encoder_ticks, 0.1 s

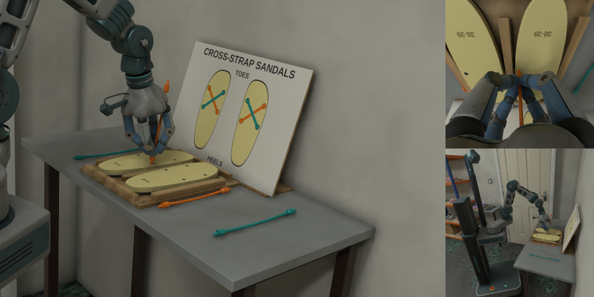R joints -31 56 14 117 2 32 -40, 568 -101 73, 24 -15 -96, 95 25 20, 5, tips 0 -11 158, 13 0 158, 0 12 158, -13 0 158. Torso joints 530. Base. Camera -614 -606 490, 92 26 -30, 30 -95 10
1697,2687,2211,3382,2073,2416,1591,5,0,-11,158,13,0,158,0,12,158,-13,0,158,530,0,0,2048

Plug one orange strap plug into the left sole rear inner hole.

1697,2687,2213,3383,2073,2415,1591,0,0,-10,157,11,0,158,0,3,153,-4,0,153,530,0,0,2048
